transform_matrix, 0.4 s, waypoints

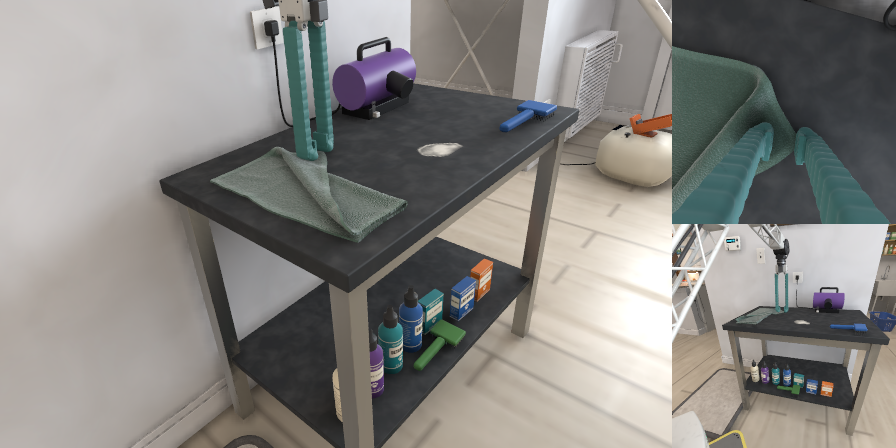R 823 628 807, 0 1 -100, 80 -60 -1, 32. Camera -186 582 1202, 86 1 -51, -3 -100 -7
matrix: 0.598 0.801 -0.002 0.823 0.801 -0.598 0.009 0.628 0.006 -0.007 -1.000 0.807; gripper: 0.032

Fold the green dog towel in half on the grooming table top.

matrix: 0.597 0.802 0.000 0.822 0.802 -0.597 0.003 0.629 0.003 -0.002 -1.000 0.804; gripper: 0.015
